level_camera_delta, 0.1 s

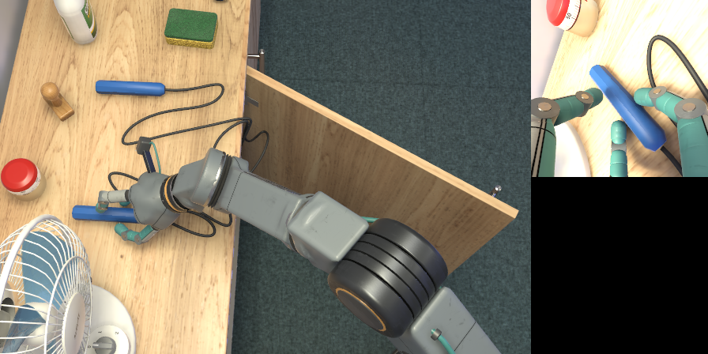R -255 1019 344, -74 67 4, 67 74 -4, 39, tips 0 -29 147, 24 13 147, -24 12 147. Camera 1779, 0 93 37, 100 0 0

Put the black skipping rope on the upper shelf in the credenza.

R499504500500500500501t500501500i500501500m500501500
